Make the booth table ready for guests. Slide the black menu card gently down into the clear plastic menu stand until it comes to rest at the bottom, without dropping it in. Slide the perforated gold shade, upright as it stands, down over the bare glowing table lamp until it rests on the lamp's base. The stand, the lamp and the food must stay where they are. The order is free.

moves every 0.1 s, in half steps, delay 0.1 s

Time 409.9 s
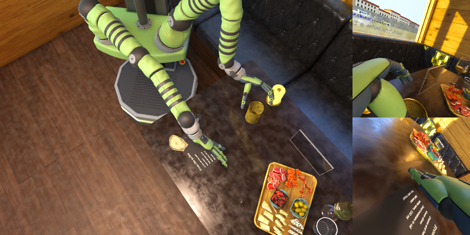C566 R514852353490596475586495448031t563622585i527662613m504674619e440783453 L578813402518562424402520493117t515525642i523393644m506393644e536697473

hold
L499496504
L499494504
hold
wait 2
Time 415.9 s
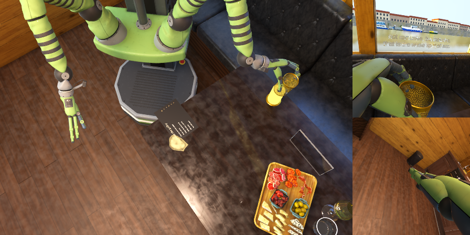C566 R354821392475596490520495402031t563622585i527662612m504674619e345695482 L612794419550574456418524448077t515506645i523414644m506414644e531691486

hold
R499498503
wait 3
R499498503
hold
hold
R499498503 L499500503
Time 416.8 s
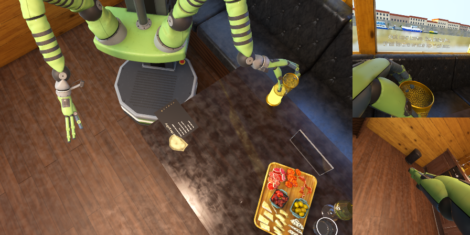C566 R352820392475596491518495402031t563622585i527662612m504674619e345695482 L612794418550574456418524448077t515506645i523414644m506414644e531691486

L498504501
L498508501503498501500t501485503m500508499
L498510501
L498510501
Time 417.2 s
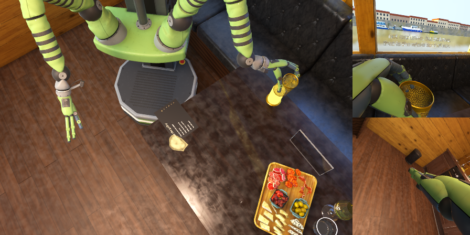C566 R352820392475596491518495402031t563622585i527662612m504674619e345695483 L612796418550575456418524448077t515506645i523414644m506414644e531691486

L496510501502500499500
L495510504
L496508506
L495504510
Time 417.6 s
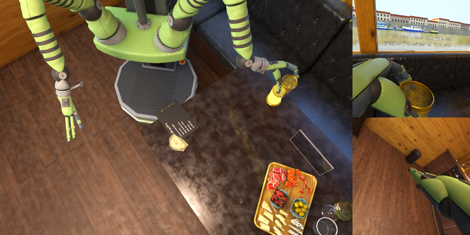C566 R352820392475596491518495402031t563622585i527662612m504674619e345695483 L611798418550575457418525448077t515506645i523414644m506414644e532692484

L496500512
L494498515
L492500515495500497500
L493502517490500497500
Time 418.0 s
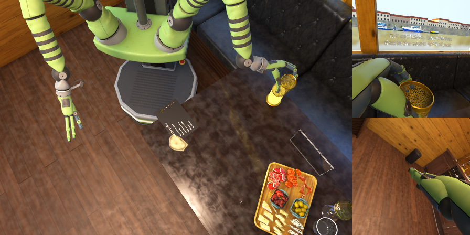C566 R352820392475596491518495402031t563622585i527662612m504674619e345695483 L611798420550575457418525448077t515506645i523414644m506414644e532692484

L493504517487500494500
L494504515485500494500
L492506515485500494500
L494506515485500494500
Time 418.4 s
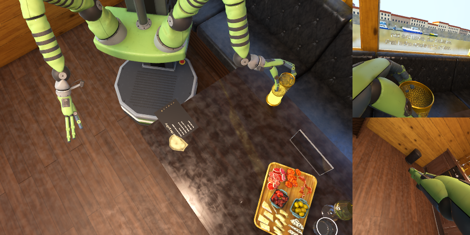C566 R352820392475596491518495402031t563622585i527662612m504674619e345695483 L610799422553570452419524446077t515506645i523414644m506414644e532692485

L492508515486500496500
L496508512489500498500
L496510508493500498500
L497510505495500497500
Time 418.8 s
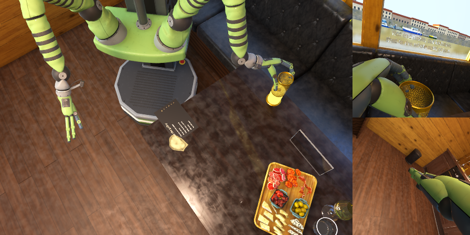C566 R352820392475596491518495402031t563622585i527662612m504674619e345695483 L609800424554565447420522444077t515506645i523414644m506414644e533692484

L499510503
L499508503496500499500
hold
hold
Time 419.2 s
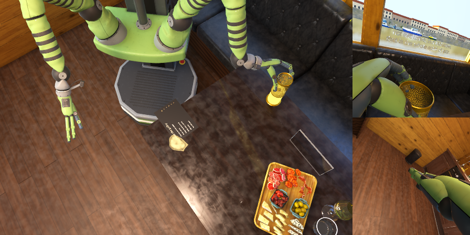C566 R352820392475596491518495402031t563622585i527662612m504674619e345695482 L609802424555563445420521444077t515506645i523414644m506414644e534693482

L499498503
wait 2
L499510503
L497522503
L497534503
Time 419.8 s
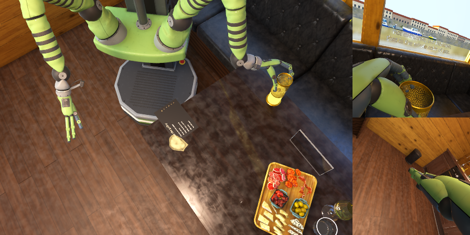C566 R352820392475596491518495402031t563622585i527662612m504674619e345695483 L609803424555563445420521444077t515506645i523414644m506414644e534694481

L499538503
L499544503
L499552503
L499556503
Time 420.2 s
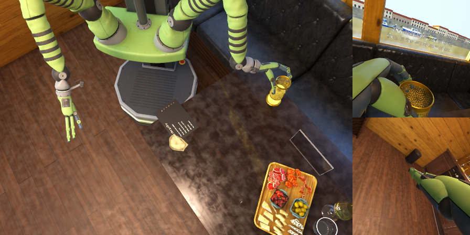C566 R352820392475596491518495402031t563622585i527662612m504674619e345695482 L609811424555563445420521444077t515506645i523414644m506414644e537697476

L499556503
L499550503
L499540503
L499530503
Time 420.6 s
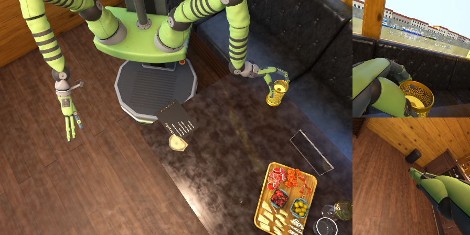C566 R352820392475596491518495402031t563622585i527662612m504674619e345695483 L609820424555563445420521444077t515506645i523414644m506414644e541703467

L498520501
L498510501
hold
hold
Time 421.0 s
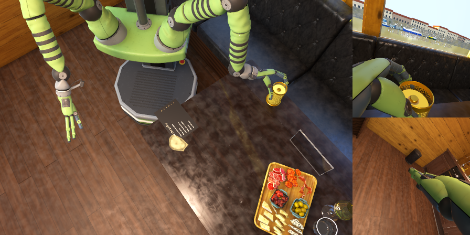C566 R352820392475596491518495402031t563622585i527662612m504674619e345695483 L609824424555563445420521444077t515506645i523414644m506414644e543707463

Lt500489502i499512499m500505500
Lt500496501i500504500m500502500
Lt500501502i500499500m500499500
Lt500500502i500499500
Lt500498501i500498500m500498500
L499498503t500505498i500498500m500498500
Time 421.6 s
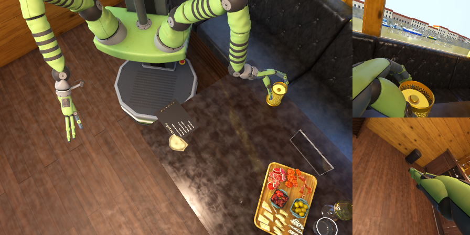C566 R352820392475596491518495402031t563622585i527662612m504674619e345695483 L609824424555563445420521444079t515507647i523412644m506413645e543707463

Lt500508498i500493500m500493500
Lt500512497i500491499m500490499
hold
Lt500504499i500497500
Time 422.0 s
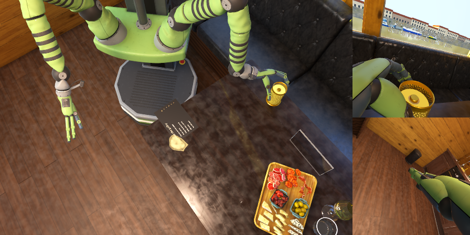C566 R352820392475596491518495402031t563622585i527662612m504674619e345695483 L609824424555563445420521444098t515516644i523404644m506404644e543707463

Lt500498499
hold
L499494503t500499498
L499478503
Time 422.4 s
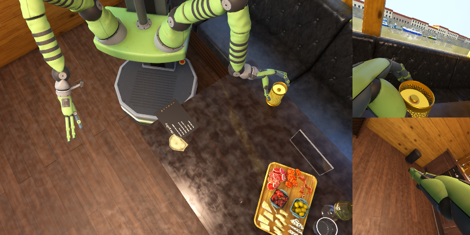C566 R352820392475596491518495402031t563622585i527662612m504674619e345695483 L609824424555563445420521444098t515515643i523402644m506402644e543707463

L496458501
L488434502
L477420501
L459424503
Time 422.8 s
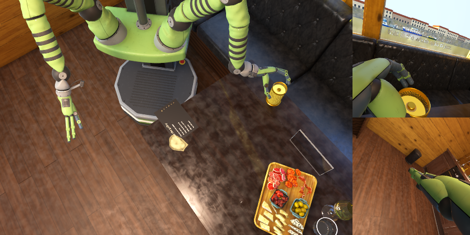C566 R352820392475596491518495402031t563622585i527662612m504674619e345695483 L608817424555563445420521444099t515516643i523402644m506402644e541703468

L446438502
L441456501
L448468501
L465482501
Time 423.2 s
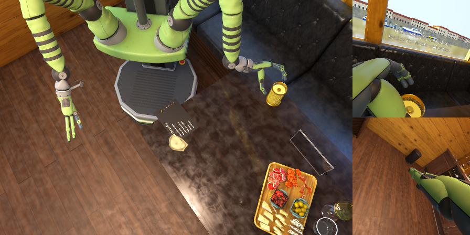C566 R352820392475596491518495402031t563622585i527662612m504674619e345695482 L599807424555563445420521444099t515516643i523402644m506402644e534695478

hold
hold
hold
L476502491505504496500t500499502i500502499m500503500
L448506477510506492500t500493502i500507500m500508500
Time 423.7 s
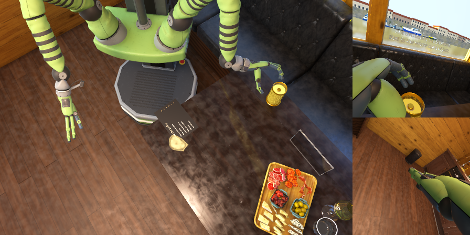C566 R352820392475596491518495402031t563622585i527662612m504674619e345695482 L596806424555563445420521444099t515516643i523402644m506402644e533693480

L413512462515510489500t500487501i500512500m500512500
L394514454518510485500i500512500m500512500
L379516448520512485500t500496499i500512500m500512500
L373516448520512485500t500498500i500512500m500512500
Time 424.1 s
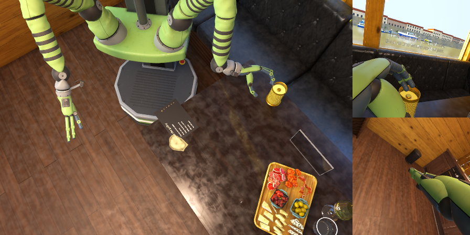C566 R352820392475596491518495402031t563622585i527662612m504674619e345695483 L585807418556564447419529450075t515504644i523414644m506414644e532695473

L370518453520512485500i500512500m500512500e472534410
L369516462518512485500t500494499i500505500m500505500e465538410
L366518472518510485500t500493501i500504500m500504500
L363516481518510485500t500489502
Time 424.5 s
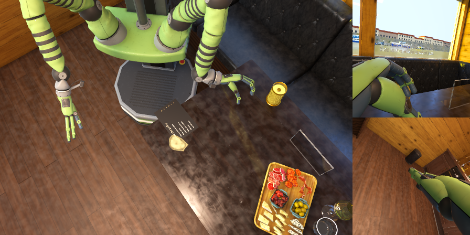C566 R352820392475596491518495402031t563622585i527662612m504674619e345695483 L563811410558565451419543460060t515503644i523428644m506428644e527701458

L361518490520512485500t500488501
L361518496520512485500t500498501i499503500m500502500
L363518500523512486500t500492501i499507498m500504499e407538424
L363518500522512484500t500499500i500500499m500499500e374530433
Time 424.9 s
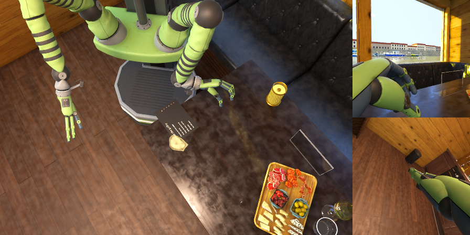C566 R352820392475596491518495402031t563622585i527662612m504674619e345695483 L539814407561565455421554471046t515491646i523430644m506430644e517707442

L361518501522512484500t500491500i500503499m500501499e344522450
L361520501522512484500t500500499i501496501m500498500e320518468
L362520498522512484500i500497501e323520484
L363520494524512483500e330522498
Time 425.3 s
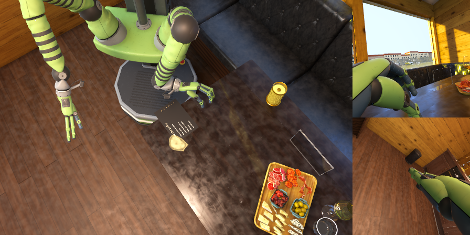C566 R352820392475596491518495402031t563622585i527662612m504674619e345695483 L516817407564565459425564484038t515486646i523433643m506431643e492711432

L365520487524514483500m500499501e341526510
L363520481522514484500e348528520
L364520479522512484500e354532530
L365522480521512482500e367540530
